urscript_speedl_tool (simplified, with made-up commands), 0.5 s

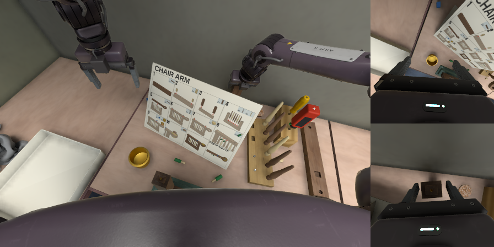R 252 548 535, 5 91 42, 99 0 -12, 70. L -210 350 355, 0 100 0, 100 0 4, 110. Base. Camera 684, 0 86 51, 100 0 0

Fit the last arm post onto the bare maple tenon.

right: speedl(in_tool([0.001, -0.002, 0.002, 0.00, 0.00, 0.00]), a=5)
right: rq_move(93)
left: speedl(in_tool([0.000, 0.000, 0.000, 0.00, 0.00, 0.00]), a=5)
left: rq_move(0)
set_base([0.000, 0.000, 0.000])
